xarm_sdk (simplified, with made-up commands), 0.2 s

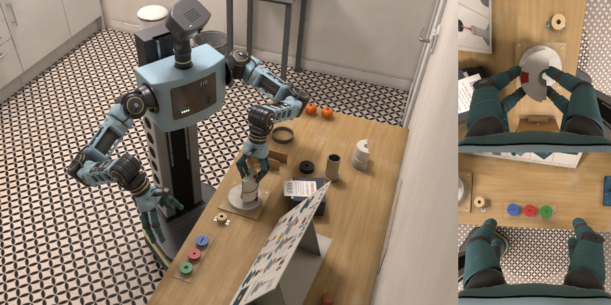R 512 -358 166, 41 28 -87, 57 -82 0, 112, tips 19 -66 131, 19 66 131, -19 66 131, -19 -66 131. L 472 1 128, 14 -25 -96, -84 -54 2, 34, tips 19 24 129, 19 -27 131, -19 -19 129, -19 23 130. Base. Camera 1392 -738 1291, -61 43 -67, 58 81 -1
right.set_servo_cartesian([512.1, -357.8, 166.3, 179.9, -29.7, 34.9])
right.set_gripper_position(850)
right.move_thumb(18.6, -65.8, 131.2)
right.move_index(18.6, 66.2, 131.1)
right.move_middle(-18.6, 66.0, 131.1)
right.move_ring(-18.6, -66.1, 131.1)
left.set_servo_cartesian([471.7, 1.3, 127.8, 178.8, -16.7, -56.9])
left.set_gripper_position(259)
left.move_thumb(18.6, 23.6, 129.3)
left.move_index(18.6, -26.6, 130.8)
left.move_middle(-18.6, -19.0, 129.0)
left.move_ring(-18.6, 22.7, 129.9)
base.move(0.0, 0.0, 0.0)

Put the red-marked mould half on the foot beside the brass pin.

right.set_servo_cartesian([512.0, -357.7, 166.3, 179.8, -29.7, 35.0])
right.move_thumb(18.6, -66.0, 131.1)
right.move_index(18.6, 66.3, 130.5)
right.move_middle(-18.6, 65.7, 130.9)
right.move_ring(-18.6, -66.5, 130.4)
left.set_servo_cartesian([471.7, 0.3, 121.7, 179.4, -16.2, -56.6])
left.set_gripper_position(144)
left.move_thumb(18.9, -0.5, 120.3)
left.move_index(17.6, 15.5, 106.8)
left.move_middle(-19.6, 10.0, 114.9)
left.move_ring(-19.6, -14.3, 109.9)
